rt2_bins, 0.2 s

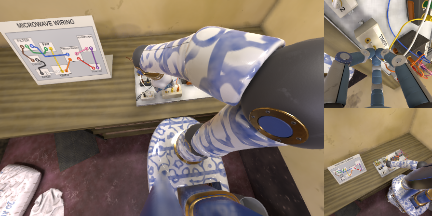R 338 77 957, 24 -32 -92, 47 -79 40, 1, tips 0 -15 146, 5 -1 149, -6 0 148. Base. Head -7 66. Camera -1 144 1456, 41 -5 -91, -12 -99 0

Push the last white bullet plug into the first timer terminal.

0 128 129 127 125 126 128 249 128 128 128 128 128 128 128 128 128 128 128 128 128 128
